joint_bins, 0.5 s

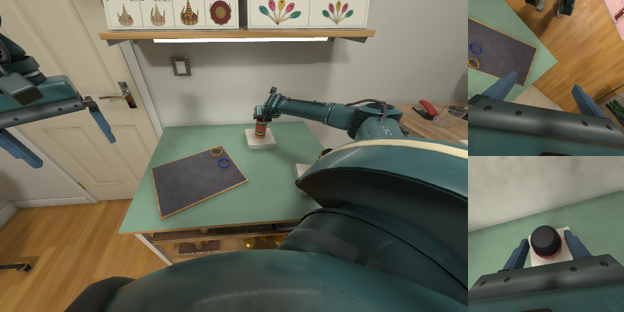R joints 62 74 -72 78 43 -47 -120, 568 -610 953, 61 -44 -67, -59 -81 -1, 70. L joints 109 18 -86 80 -74 102 -116, 478 49 1150, 0 0 -100, 0 100 0, 110. Torso joints 417. Base. Head -38 43. Camera 94 -51 1350, 57 -45 -68, -62 -79 0

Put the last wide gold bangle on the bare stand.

124 163 131 197 123 110 148 171 128 128 128 128 128 128 128 255 128 128 128 128 128 128
